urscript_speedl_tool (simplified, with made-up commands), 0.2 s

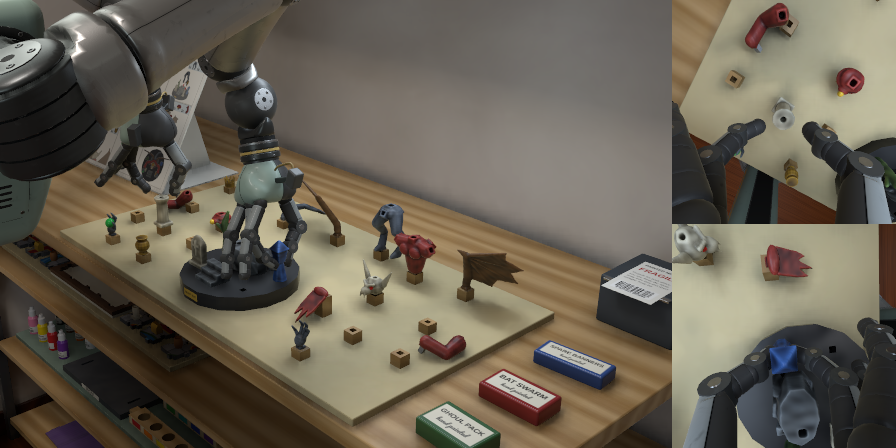R -86 570 1227, 16 94 -30, -76 -7 -65, 5, tips 0 -13 143, 23 77 145, 0 9 146, -23 78 145. L -300 535 1445, 6 99 15, 95 -1 -31, 36, tips 0 28 145, 23 -100 132, 0 -26 147, -23 -100 132. Base. Camera 638, 0 39 92, 100 0 0

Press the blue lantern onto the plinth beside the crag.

right: speedl(in_tool([-0.001, 0.001, 0.002, 0.00, 0.00, 0.00]), a=5)
right: rq_move(255)
right: set_thumb([0.000, -0.016, 0.010])
right: set_index([0.000, 0.000, 0.000])
right: set_middle([0.000, 0.022, 0.027])
right: set_ring([0.000, 0.000, 0.000])
left: speedl(in_tool([-0.002, -0.003, 0.018, 0.00, 0.00, 0.00]), a=5)
left: rq_move(182)
left: set_thumb([0.000, 0.000, 0.000])
left: set_index([0.000, 0.000, 0.000])
left: set_middle([0.000, 0.000, 0.000])
left: set_ring([0.000, 0.000, 0.000])
set_base([0.000, 0.000, 0.00])
